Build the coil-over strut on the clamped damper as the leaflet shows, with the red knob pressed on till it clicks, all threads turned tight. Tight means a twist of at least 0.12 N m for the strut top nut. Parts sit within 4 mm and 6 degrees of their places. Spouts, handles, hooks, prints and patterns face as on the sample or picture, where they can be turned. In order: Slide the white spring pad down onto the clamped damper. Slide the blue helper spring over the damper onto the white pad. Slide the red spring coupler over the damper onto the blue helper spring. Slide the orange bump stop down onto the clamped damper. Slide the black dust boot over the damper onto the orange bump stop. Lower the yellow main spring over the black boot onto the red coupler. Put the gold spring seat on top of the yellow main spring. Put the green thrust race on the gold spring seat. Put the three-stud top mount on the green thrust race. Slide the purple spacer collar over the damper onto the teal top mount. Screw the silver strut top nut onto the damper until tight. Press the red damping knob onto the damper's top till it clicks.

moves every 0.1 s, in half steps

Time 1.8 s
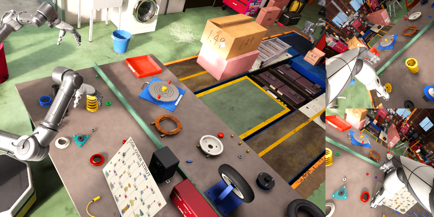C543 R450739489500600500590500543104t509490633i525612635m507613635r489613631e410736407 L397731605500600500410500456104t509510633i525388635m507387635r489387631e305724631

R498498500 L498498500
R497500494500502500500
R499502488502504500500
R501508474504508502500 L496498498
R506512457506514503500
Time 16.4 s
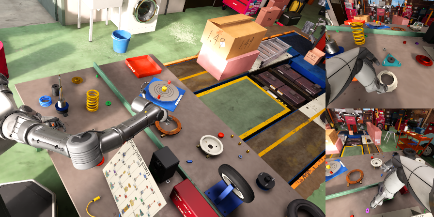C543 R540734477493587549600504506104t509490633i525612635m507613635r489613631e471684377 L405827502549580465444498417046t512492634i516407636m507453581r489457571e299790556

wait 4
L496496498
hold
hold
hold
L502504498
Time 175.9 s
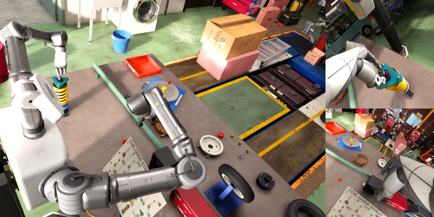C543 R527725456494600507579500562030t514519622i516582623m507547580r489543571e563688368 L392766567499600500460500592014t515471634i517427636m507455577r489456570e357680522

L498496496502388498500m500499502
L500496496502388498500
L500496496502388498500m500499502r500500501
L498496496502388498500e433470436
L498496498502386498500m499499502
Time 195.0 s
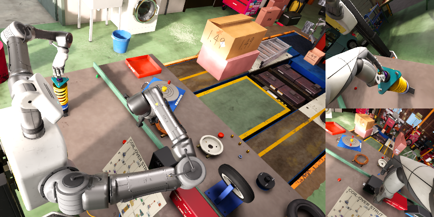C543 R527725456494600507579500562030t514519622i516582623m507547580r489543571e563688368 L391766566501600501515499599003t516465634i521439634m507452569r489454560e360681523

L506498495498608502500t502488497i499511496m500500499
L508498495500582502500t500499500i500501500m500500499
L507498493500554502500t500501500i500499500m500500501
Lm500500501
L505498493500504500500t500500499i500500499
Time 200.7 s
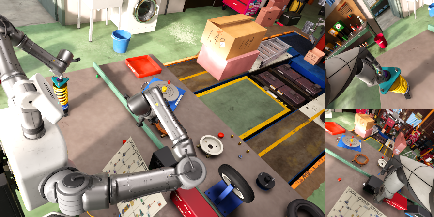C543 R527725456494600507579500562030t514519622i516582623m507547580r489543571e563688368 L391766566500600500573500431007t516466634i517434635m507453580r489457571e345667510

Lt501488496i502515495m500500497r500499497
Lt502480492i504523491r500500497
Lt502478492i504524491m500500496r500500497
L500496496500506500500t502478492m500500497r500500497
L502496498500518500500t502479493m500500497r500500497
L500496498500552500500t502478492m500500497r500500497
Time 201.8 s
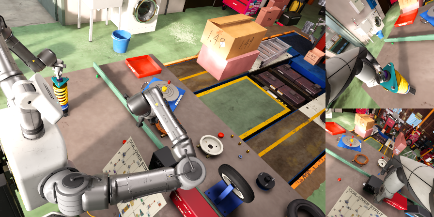C543 R527725456494600507579500562030t514519622i516582623m507547580r489543571e563688368 L392767567499600500487500401006t516466634i517437635m507453571r489455562e343653499

L499496494500598498500t502481494m500499497r500499499
L497496494498584498500t502480493i503517493r500499499
L499498494498576500500t502481494e459556496
L499498494500586498500t502483494i502517493e479550510
L502496496500602498500t502481493i503521492
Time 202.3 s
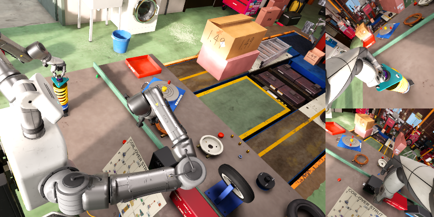C543 R527725456494600507579500562030t514519622i516582623m507547580r489543571e563688368 L392767567499600500426499433005t516465634i518435635m507452568r489454560e332664495

L502496496500610498500t502480493i503523491
L502496496498612500500t502478492i504524490
L500496496498612500500t502478492
L500496496498612500500t502479493i504523491
L499496494498612502500t502479493i503522491
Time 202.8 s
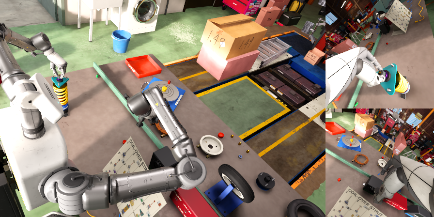C543 R527725456494600507579500562030t514519622i516582623m507547580r489543571e563688368 L392767566501600501406500534005t516465634i518436635m507452568r489454560e341673509

L499496494500614502500t502480493
L500498496498612502500t502481494i504520493
L500498496498612502500t502483494i503519493e576530553
L500496496498612502500t502484495i502518494
L500496496500612502500t502485495i501516494
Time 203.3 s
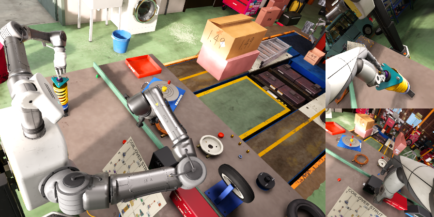C543 R527725456494600507579500562030t514519622i516582623m507547580r489543571e563688368 L392767566501600500478500598006t516466634i517436636m507452568r489454560e357680522

L500498496500612502500t501486496i502515495
L500498496500610502500t501489497i502512496
L500498496500592502500t501496499i501504499
L500496498502566502500t500499500i500499500
L500498498502536502500t500500499
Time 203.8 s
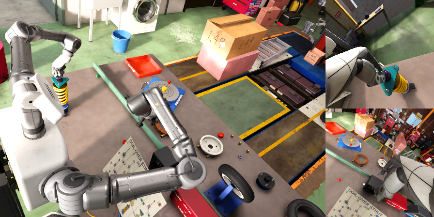C543 R527725456494600507579500562030t514519622i516582623m507547580r489543571e563688368 L391767566501600500558500581008t516467634i517435636m507452568r489454560e363680525

Li500499500
L502498496500496500500t500501500
L502498496500484500500t500502500i500498500
L502498496500450500500t499506500i499493499m500500502r500501503e509506505
L502498496500414500500t499504500i499493499m500503504r500501506
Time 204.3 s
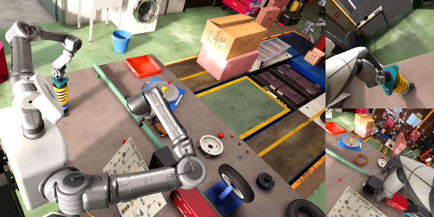C543 R527725456494600507579500562030t514519622i516582623m507547580r489543571e563688368 L392767566500600500557500582010t515469634i517433636m507452568r489454560e364680525

L500496498500394500500i499495500m500501507r500501507
L496498496500390500500t500499500i500499500m500500504r500501506
L498498496502388498500m499500506r500501505
L498498496502386498500r500501504
L500496496502386498500m500501504
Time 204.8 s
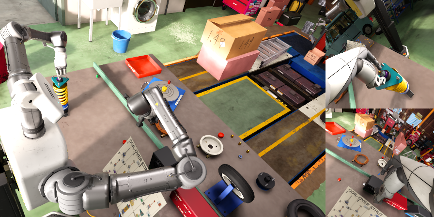C543 R527725456494600507579500562030t514519622i516582623m507547580r489543571e563688368 L392767566499600500458500591015t515471634i516427635m507454577r489456570e355680521

L500496496502388498500m500500503
L500496496502388498500
L498496496502386498500m500499502
L498496496502386498500e437468434
L498496496502388498500m500499501
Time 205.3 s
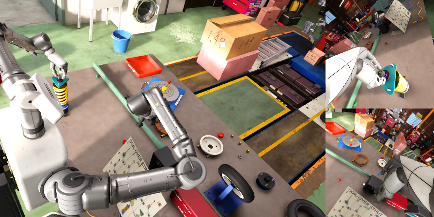C543 R527725456494600507579500562030t514519622i516582623m507547580r489543571e563688368 L392767567499600500401499515015t515471634i516427635m507454580r489456571e339671507

L500496496502388498500
L498496496502388498500
L500496496502400498500
L500496496502416500500
L500496498502426500500
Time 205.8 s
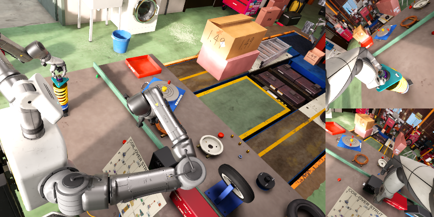C543 R527725456494600507579500562030t514519622i516582623m507547580r489543571e563688368 L392767566500600499426499432015t515471634i516427635m507453580r489456571e333663495

L502496498504428500500
L502496498502426500500
L500496496502424500500
L500498496502414500500
L498498496502402500500
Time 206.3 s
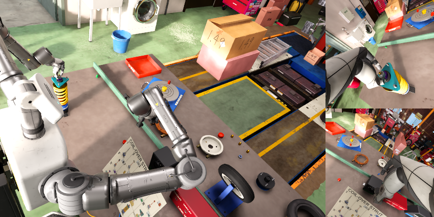C543 R527725456494600507579500562030t514519622i516582623m507547580r489543571e563688368 L392766567501600500486500401015t515471634i516427635m507453580r489456571e342653498

L497500492500412502500
L497500492498432502500
L497500494500462502500
L500498496500484502500
hold
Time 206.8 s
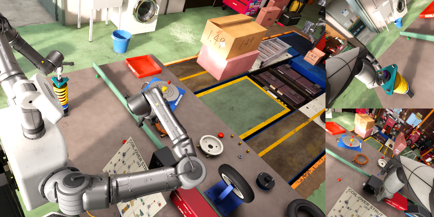C543 R527725456494600507579500562030t514519622i516582623m507547580r489543571e563688368 L391767567501600500535500406015t515471634i516427635m507453580r489456571e344658503

hold
hold
L500498496
hold
L497498494
hold
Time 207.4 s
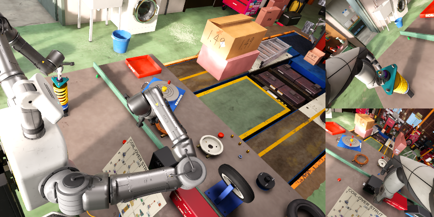C543 R527725456494600507579500562030t514519622i516582623m507547580r489543571e563688368 L392767567500600500536500407015t515471634i516427635m507453580r489456571e344658503

hold
hold
L500498498500486500500t500501500
L500498498500472500500t501497500i500503500
L502498498500482500500i500504500
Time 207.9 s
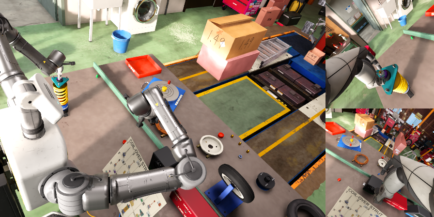C543 R527725456494600507579500562030t514519622i516582623m507547580r489543571e563688368 L391767566500600500544500410015t515471634i516427635m507453580r489456571e344659505

L502498498500508500500
L500498498502552500500t500497500i500504500
L500496498502590500500i500504500
L500494496502612500500t499502500i500504500
L497496494500612500500t500498499i500502499
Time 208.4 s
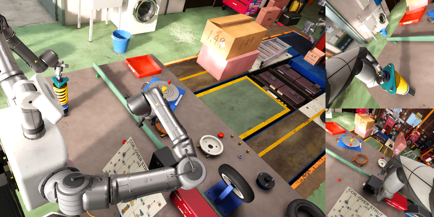C543 R527725456494600507579500562030t514519622i516582623m507547580r489543571e563688368 L393766567500600501495501400010t515469634i517433635m507453580r489456571e343653499

L493500495498598500500t501490497i501508497m500500498r500500498
L493502495498580500500t502481495i503515494m500500496r500500497
L495500494498570500500t502478493i504519492r500500497
L497500494498576500500t501480494m500500497r500500497e461558496
L500500496498596500500t501480493i502520492m500500497r500500497
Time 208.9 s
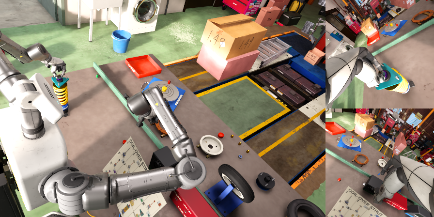C543 R527725456494600507579500562030t514519622i516582623m507547580r489543571e563688368 L392767567499600501434500425005t516465633i519435634m507453577r489456568e332663495

L500500496498610498500t501481494m500500497r500500497
L500500496498616498500t501481493m500500497r500500497
L500500496500616500500t501481493m500500497r500499497
L500500496500618500500t501481493m500500497r500499497
L500500496498616500500t501481493m500500497r500499497
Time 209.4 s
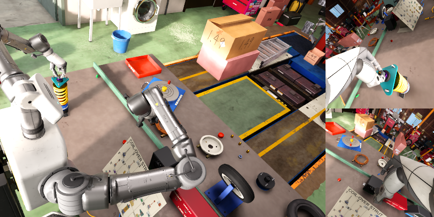C543 R527725456494600507579500562030t514519622i516582623m507547580r489543571e563688368 L392767566500600501401500511005t516465633i517435634m507453572r489456563e339672507

L500500496498616502500t501481493m500500497r500499498
L500500496498616502500t501481493m500499497
L500500496498618502500t501481493r500498499
L500498496498618502500t501481493e577524551
L500498496500616502500t501480493
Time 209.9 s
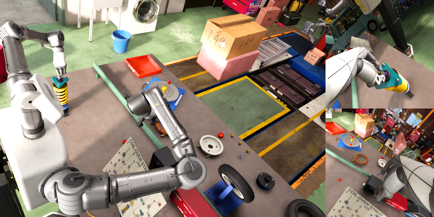C543 R527725456494600507579500562030t514519622i516582623m507547580r489543571e563688368 L391767566501600501468500595005t516465633i517436634m507452568r489453560e356680521

L500498496500616502500t501480494i503519493
L500500496498616502500t501480493
L500498498498604504500t501490497i502510497
L502498498500580504500t500499500i500499500
L502498496500550502500t500501500
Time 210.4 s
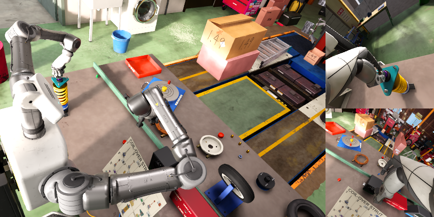C543 R527725456494600507579500562030t514519622i516582623m507547580r489543571e563688368 L391767566500600500555500584006t516466633i517436634m507452568r489453560e364680525

Li500499500
L500500496500502500500
L500498498500492500500t500501500i500499500
L500498496500468500500t500502499i500498499
L500498496500428500500
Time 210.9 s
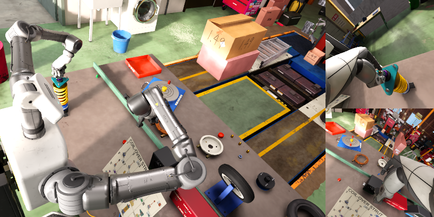C543 R527725456494600507579500562030t514519622i516582623m507547580r489543571e563688368 L392767566500600500555500584010t516468633i517433634m507452568r489453560e364680525

L498498496500400500500t500501500
L498498498500390500500t500501501i500497501m500501505r500502504
L498496498502388500500t500501501m500501506r500502505
L500496496502388498500t500496499i500501500m499501511r500503510
L500496496502388498500t500501501i499497501m500500505r500501506
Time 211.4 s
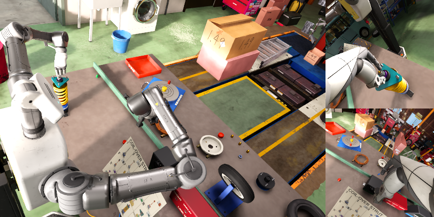C543 R527725456494600507579500562030t514519622i516582623m507547580r489543571e563688368 L392767566499600500465500594012t515470633i517430635m507453574r489455566e356681522

L500496496502388498500m500500503r500501505
L500496496502388498500m500500503
L500496496502388498500m500500502r500501502
L500496498502388498500m500500502e437466436
L498496498502386498500
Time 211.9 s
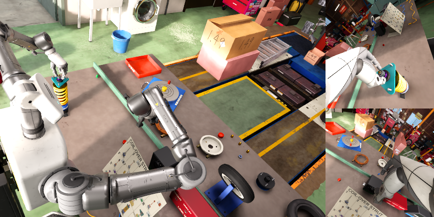C543 R527725456494600507579500562030t514519622i516582623m507547580r489543571e563688368 L392767566498600499403499523015t515471634i516427636m507453579r489457571e340672508

L500496496504386498500
L497498494504388498500
L500496496504398498500
L502494496502412498500
L502496496502422500500
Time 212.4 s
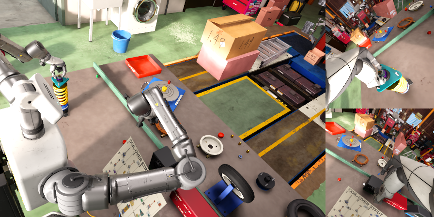C543 R527725456494600507579500562030t514519622i516582623m507547580r489543571e563688368 L391767566500600499423500436015t515471635i516427636m507453580r489457572e332664495

L502496498502426500500
L502496498502428500500
L502496498502426500500
L500498496502420500500
L500498496502406502500
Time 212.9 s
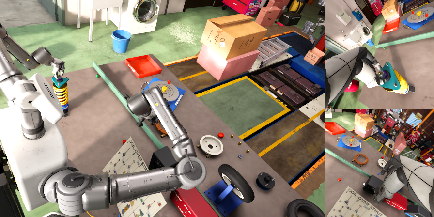C543 R527725456494600507579500562030t514519622i516582623m507547580r489543571e563688368 L392767567501600500472500404015t515471635i516427636m507453580r489457572e340654497

L497498494500406502500
L497500492498424502500
L499500492500450502500
L499498494500476504500
hold
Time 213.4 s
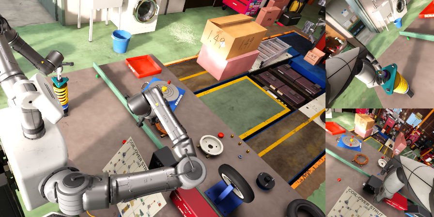C543 R527725456494600507579500562030t514519622i516582623m507547580r489543571e563688368 L391767567500600500536500407015t515471635i516427636m507453580r489457572e343659503

hold
L502498496
L502498496500498500500t501496500i500503500
L502498498500494500500t501494500i500505500
L502498498i500505500
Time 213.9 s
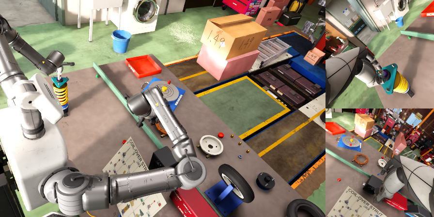C543 R527725456494600507579500562030t514519622i516582623m507547580r489543571e563688368 L391767566500600500537500407011t515468635i516429636m507453580r489457572e343659504

Lt501495500i500506500
L500496498502502500500t501496500i501506500
L500496496502508500500t501490497i502510497r500500499
L500496498500530498500t503474489i505524489m500500497r500500497
L502496500500570498500t504466484i506532484
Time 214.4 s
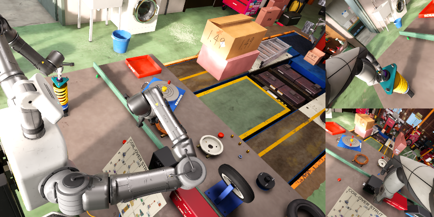C543 R527725456494600507579500562030t514519622i516582623m507547580r489543571e563688368 L392767567500600500530500405004t516465634i518435635m507453579r489457570e343658503

L502494500502600500500t504468486i504529486m500500496r500500497
L504494498502610500500t505460480i504534481m500500497r500500497
L502494498500604498500t506458478i507535480m500500497r500500497
L500494496498590498500t506460480i507534482m500500497r500500497
L500496496498578500500t505462481i506532483m500500497r500499497
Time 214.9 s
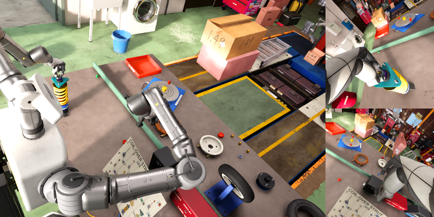C543 R527725456494600507579500562030t514519622i516582623m507547580r489543571e563688368 L392767567500600500447500415003t516464634i517436635m507453574r489457566e336658496

L500496496500572500500t505464483i507531484m500500497r500499497
L502496496500584498500t504467485i506529486m500500497r500499497e483548512
L502496496500602498500t504468486i505529486m500500497
L502496498500612500500t504469487i506528487m500499497r500499498
L502496498500616500500t504470487i505527487
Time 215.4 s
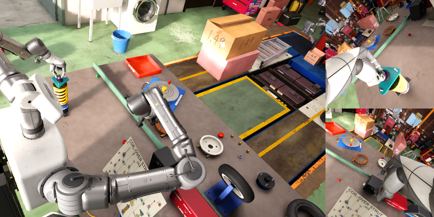C543 R527725456494600507579500562030t514519622i516582623m507547580r489543571e563688368 L392767566500600500402500480004t516464634i517435635m507453569r489455562e334669500

L502496496500616500500t504470487m500499499r500498499
L502496496498616500500t504471487i505526488
L502496496498596502500t504469486i505527487
L502496496498572502500t504466484i505530485
L502496496500548502500t506460479i508536480
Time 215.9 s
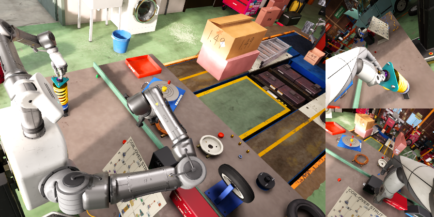C543 R527725456494600507579500562030t514519622i516582623m507547580r489543571e563688368 L392767566500600500422500563004t516464634i517435635m507452568r489454561e347676515

L502496496500536500500t506459478i508537479
L502496496500522500500t506459478
Lt506459478
Lt506459479
Lt506460479
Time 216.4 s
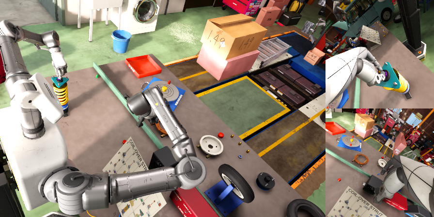C543 R527725456494600507579500562030t514519622i516582623m507547580r489543571e563688368 L392767566501600500435500576004t516464634i517435635m507452568r489454561e350678518

L502494496500500502500t506461480i508536480
L502496496500512502500t505464483i507533483
L501496494500528500500t504466485i506531485
L502496496500552500500t504468485i505529486
L502496496500572500500t504469486i505527487e551512531
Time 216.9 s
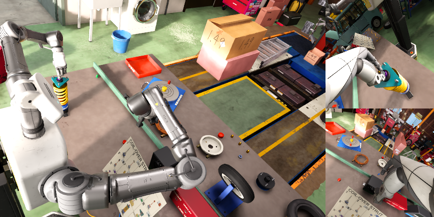C543 R527725456494600507579500562030t514519622i516582623m507547580r489543571e563688368 L392767566500600500451500587004t516464634i518435635m507452568r489454561e353680520

L501496494500570502500t504470487i505527488
L501494494500554502500t504467485i504530485
L501494494500540500500t506460480i507536480
L501496494500534500500t506459479i508537479
L501494494500522502500t506459479
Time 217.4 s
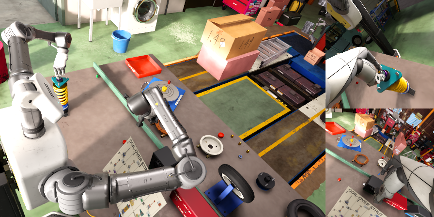C543 R527725456494600507579500562030t514519622i516582623m507547580r489543571e563688368 L391767566501600500496500600004t516464634i517435635m507452568r489454561e360681524

Lt506459478
Lt506459478
Lt506459479
L501494494502502500500t506461480i508536480
L501496494502514500500t505463482i507533482
L501496494500530500500t505465484i506531484
